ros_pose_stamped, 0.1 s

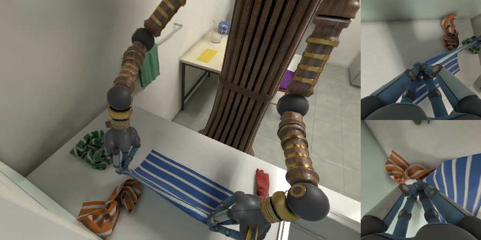R 810 -128 1050, 39 19 -90, -55 83 -7, 0, tips 0 -11 182, 10 1 184, -2 7 182, -12 -5 182. L 758 251 1047, 40 -52 -75, 49 -57 66, 0, tips 0 8 181, 10 -1 184, -5 -10 183, -13 2 184. Camera 936 250 1701, -53 -40 -75, -61 79 0
right_pose: {position: {x: 0.8097, y: -0.1279, z: 1.0497}, orientation: {x: -0.289, y: 0.930, z: 0.034, w: 0.222}}
right_gripper: {position: 0.0000}
right_thumb: {thumb_x: 0.0000, thumb_y: -0.0114, thumb_z: 0.1816}
right_index: {index_x: 0.0096, index_y: 0.0010, index_z: 0.1835}
right_middle: {middle_x: -0.0022, middle_y: 0.0070, middle_z: 0.1822}
right_ring: {ring_x: -0.0122, ring_y: -0.0049, ring_z: 0.1816}
left_pose: {position: {x: 0.7575, y: 0.2510, z: 1.0473}, orientation: {x: 0.881, y: 0.318, z: 0.106, w: 0.334}}
left_gripper: {position: 0.0000}
left_thumb: {thumb_x: 0.0000, thumb_y: 0.0083, thumb_z: 0.1805}
left_index: {index_x: 0.0095, index_y: -0.0007, index_z: 0.1835}
left_middle: {middle_x: -0.0054, middle_y: -0.0097, middle_z: 0.1831}
left_ring: {ring_x: -0.0125, ring_y: 0.0018, ring_z: 0.1842}

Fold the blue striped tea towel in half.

right_pose: {position: {x: 0.8014, y: -0.1286, z: 1.0470}, orientation: {x: -0.289, y: 0.930, z: 0.035, w: 0.222}}
right_thumb: {thumb_x: 0.0000, thumb_y: 0.0153, thumb_z: 0.1649}
right_index: {index_x: -0.0291, index_y: -0.0002, index_z: 0.1577}
right_middle: {middle_x: 0.0004, middle_y: -0.0302, middle_z: 0.1581}
right_ring: {ring_x: 0.0237, ring_y: 0.0001, ring_z: 0.1568}
left_pose: {position: {x: 0.7483, y: 0.2519, z: 1.0451}, orientation: {x: 0.881, y: 0.318, z: 0.106, w: 0.334}}
left_thumb: {thumb_x: 0.0000, thumb_y: -0.0163, thumb_z: 0.1646}
left_index: {index_x: -0.0308, index_y: 0.0000, index_z: 0.1578}
left_middle: {middle_x: -0.0003, middle_y: 0.0278, middle_z: 0.1573}
left_ring: {ring_x: 0.0281, ring_y: -0.0001, ring_z: 0.1573}
